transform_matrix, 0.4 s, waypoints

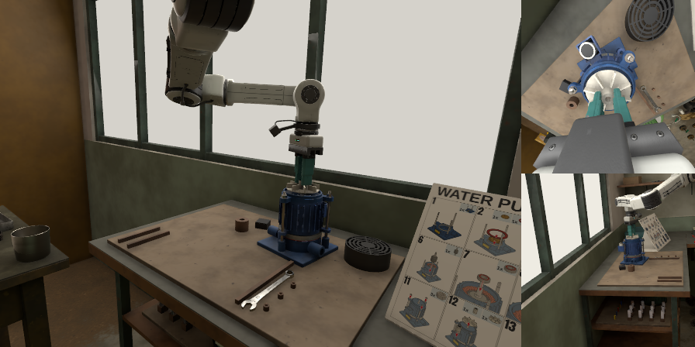R 664 123 210, 1 0 -100, -19 -98 0, 22. Base. Camera 114 -444 378, 57 80 -20, 82 -58 4
matrix: 0.981 -0.194 0.006 0.664 -0.194 -0.981 -0.003 0.123 0.006 0.002 -1.000 0.210; gripper: 0.022
base: 0.000 0.000 0.000

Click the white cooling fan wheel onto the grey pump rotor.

matrix: 0.981 -0.194 0.005 0.664 -0.194 -0.981 -0.003 0.123 0.005 0.002 -1.000 0.210; gripper: 0.032
